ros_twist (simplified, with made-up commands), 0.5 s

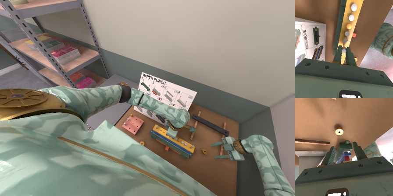R 399 -251 111, -25 43 -87, -87 -50 0, 55. L 331 24 169, -1 0 -100, -100 -1 1, 14. Base. Camera 77 40 789, 53 33 -78, 53 -85 0

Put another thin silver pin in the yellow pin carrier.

right_twist: {linear: {x: 0.000, y: 0.000, z: 0.000}, angular: {x: 0.00, y: 0.00, z: 0.00}}
right_gripper: {position: 0.055}
left_twist: {linear: {x: 0.000, y: 0.001, z: -0.057}, angular: {x: 0.00, y: 0.00, z: 0.00}}
left_gripper: {position: 0.008}
cmd_vel: {linear: {x: 0.000, y: 0.000}, angular: {z: 0.000}}
